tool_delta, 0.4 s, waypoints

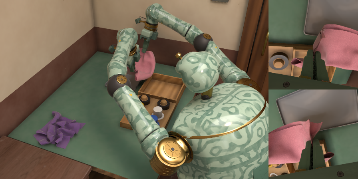R 34 780 1401, -25 96 -10, 42 20 88, 3. L -28 794 1244, 9 96 27, 42 -28 86, 3. Base. Camera 955, -2 59 80, 100 3 0

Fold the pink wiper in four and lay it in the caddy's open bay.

R438521498500501499497 L430517532499496496503 B500500499
